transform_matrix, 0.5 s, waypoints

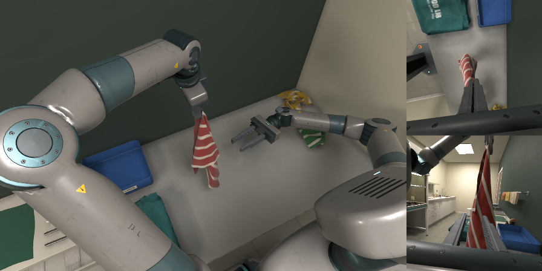R 537 -88 324, -17 98 4, 98 17 -7, 41. L 554 71 562, 12 -15 -98, 99 1 12, 2. Base. Camera 73 249 1119, 56 -23 -79, -42 -91 -4
right matrix: 0.079 0.982 -0.171 0.537 -0.023 0.174 0.985 -0.088 0.997 -0.074 0.036 0.324; gripper: 0.041
left matrix: 0.008 0.992 0.123 0.554 0.989 0.010 -0.145 0.071 -0.146 0.122 -0.982 0.562; gripper: 0.002
base: 0.000 0.000 0.000

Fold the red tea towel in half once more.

right matrix: 0.103 0.963 -0.249 0.531 -0.024 0.252 0.967 -0.050 0.994 -0.093 0.049 0.330
left matrix: 0.009 0.992 0.123 0.554 0.989 0.009 -0.146 0.072 -0.146 0.123 -0.982 0.562; gripper: 0.000
